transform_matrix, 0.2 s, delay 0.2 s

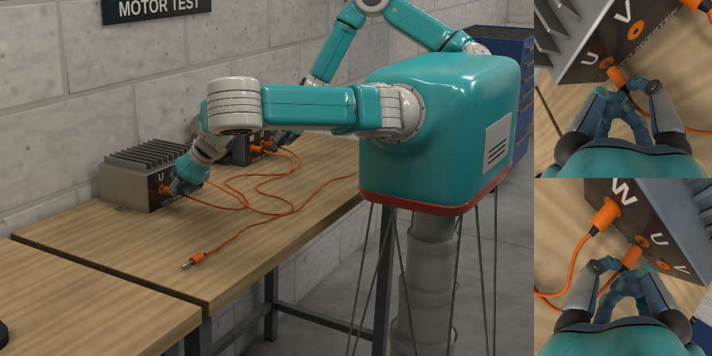R 527 -86 51, 53 4 -85, 7 -100 0, 2, tips 0 -11 122, -12 0 96, 0 5 118, 17 0 76. L 499 378 53, 61 2 -80, 5 -100 1, 3, tips 0 15 123, -12 0 97, 0 -2 117, 17 0 76. Base. Camera -494 1421 600, 54 -77 -34, -82 -58 1
right matrix: 0.845 0.067 0.531 0.527 0.056 -0.998 0.037 -0.086 0.532 -0.002 -0.846 0.051; gripper: 0.002; thumb: 0.000 -0.011 0.122; index: -0.012 0.000 0.096; middle: 0.000 0.005 0.118; ring: 0.017 0.000 0.076
left matrix: 0.795 0.046 0.605 0.499 0.044 -0.999 0.019 0.378 0.606 0.011 -0.796 0.053; gripper: 0.003; thumb: 0.000 0.015 0.123; index: -0.012 0.000 0.097; middle: 0.000 -0.002 0.117; ring: 0.017 0.000 0.076
base: 0.000 0.000 0.000

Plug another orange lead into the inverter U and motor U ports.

right matrix: 0.844 0.066 0.533 0.528 0.055 -0.998 0.037 -0.086 0.534 -0.002 -0.846 0.051; gripper: 0.000; thumb: 0.000 -0.008 0.119; index: -0.019 0.000 0.084; middle: 0.000 -0.010 0.107; ring: 0.017 0.000 0.079
left matrix: 0.794 0.048 0.605 0.499 0.045 -0.999 0.020 0.378 0.606 0.011 -0.796 0.053; gripper: 0.000; thumb: 0.000 0.007 0.119; index: -0.018 0.000 0.084; middle: 0.000 0.008 0.110; ring: 0.017 0.000 0.080
